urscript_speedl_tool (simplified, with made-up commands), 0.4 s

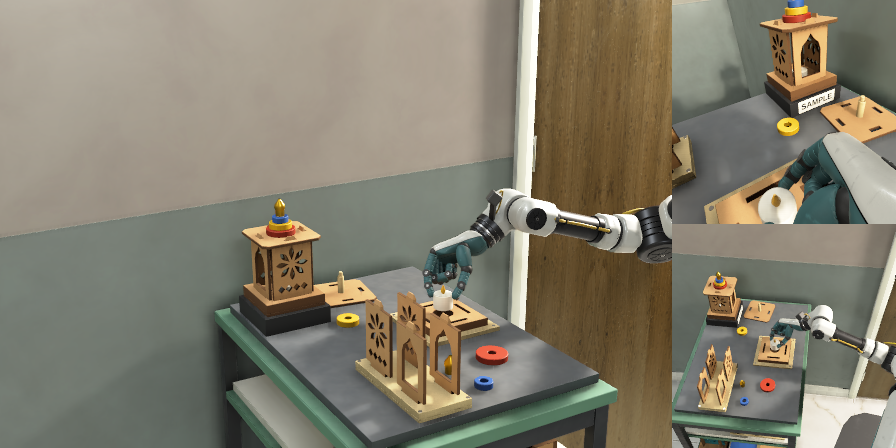R 193 661 1605, -21 75 -63, -95 0 32, 19, tips 15 23 124, 15 70 125, 6 45 63, -10 42 56, -22 42 51. Base. Camera 748, -1 31 95, 100 2 0

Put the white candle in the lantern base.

speedl(in_tool([-0.007, 0.001, 0.012, 0.00, 0.00, 0.00]), a=5)
rq_move(244)
set_thumb([0.000, 0.000, 0.000])
set_index([0.000, 0.000, 0.000])
set_middle([0.000, 0.000, 0.000])
set_ring([0.000, 0.000, 0.000])
set_little([0.000, 0.000, 0.000])
set_base([0.000, 0.000, 0.000])
